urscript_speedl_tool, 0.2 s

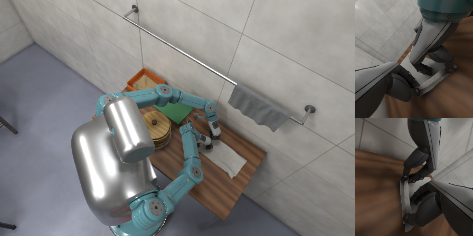R 231 1355 592, 2 100 -1, 99 -2 -16, 37, tips 15 21 125, 21 73 125, 4 73 125. L 287 1333 645, 0 100 0, -56 1 83, 0, tips 14 -43 122, 21 -55 125, 4 -55 123. Base. Camera 1372, 5 87 50, 100 -6 0

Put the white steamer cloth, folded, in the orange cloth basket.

speedl(in_tool([0.000, 0.001, 0.012, 0.00, 0.00, 0.00]), a=5) # right
rq_move(155) # right
set_thumb([0.000, 0.000, 0.000]) # right
set_index([0.000, 0.000, 0.000]) # right
set_middle([0.000, 0.000, 0.000]) # right
speedl(in_tool([0.000, 0.000, 0.000, 0.00, 0.00, 0.00]), a=5) # left
rq_move(255) # left
set_thumb([0.002, -0.009, 0.001]) # left
set_index([0.000, 0.000, 0.000]) # left
set_middle([0.000, 0.000, 0.000]) # left
set_base([0.000, 0.000, 0.00])
